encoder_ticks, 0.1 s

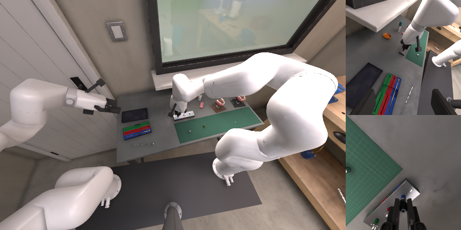R joints -23 -3 54 136 3 45 -112, 420 -113 68, 0 0 -100, 63 77 0, 13. L joints 3 -40 -12 148 46 75 -74, 362 211 260, 12 -78 -62, -83 -42 36, 89. Camera -31 -11 694, 57 -8 -82, -15 -99 0
1792,2020,2657,3595,2078,2566,777,13,2088,1595,1907,3734,2570,2896,1202,89

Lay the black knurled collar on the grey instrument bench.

1815,2018,2633,3595,2079,2567,440,0,2087,1595,1907,3734,2570,2896,1203,89
